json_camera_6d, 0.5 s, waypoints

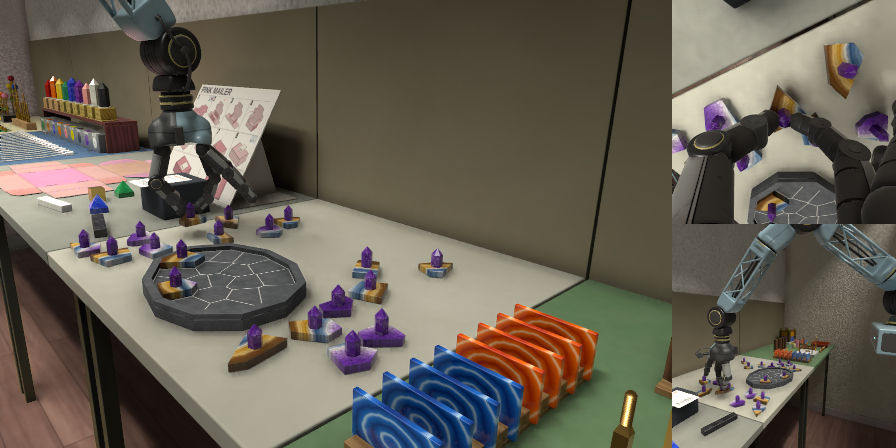R -284 -41 1021, 4 95 30, 97 -11 23, 10, tips 0 -17 175, 30 116 164, 0 16 177, -30 118 163. Base. Camera 1171, 1 -96 -29
{"arm": {"position": [-0.284, -0.041, 1.021], "rotation": [-0.247, -0.280, 0.928, 0.968, -0.109, 0.225], "gripper": 0.010, "thumb": [0.000, -0.017, 0.175], "index": [0.030, 0.116, 0.164], "middle": [0.000, 0.016, 0.177], "ring": [-0.030, 0.118, 0.163]}, "base": [0.000, 0.000, 0.000]}

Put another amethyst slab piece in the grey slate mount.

{"arm": {"position": [-0.252, -0.039, 0.938], "rotation": [0.365, -0.264, 0.893, 0.930, 0.066, -0.360], "gripper": 0.000, "thumb": [0.000, -0.003, 0.170], "index": [0.030, 0.101, 0.174], "middle": [0.000, -0.003, 0.169], "ring": [-0.030, 0.105, 0.171]}, "base": [0.000, 0.000, 0.000]}
